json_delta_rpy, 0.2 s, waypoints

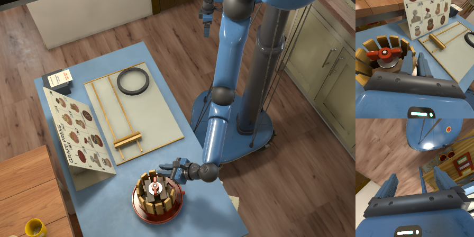R 176 -215 909, 0 0 -100, 0 100 0, 94. L 337 644 961, 84 -20 -50, -23 -97 -1, 17. Base. Camera 207 1213 2355, 5 -51 -86, -100 -7 -2

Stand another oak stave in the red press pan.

{"right": {"position": {"x": 0.2, "y": -0.3, "z": -0.2}}, "left": {"position": {"x": 15.0, "y": -6.9, "z": 40.2}, "rotation": {"roll": 9.2, "pitch": 0.9, "yaw": -2.4}, "grip": 0.38}}
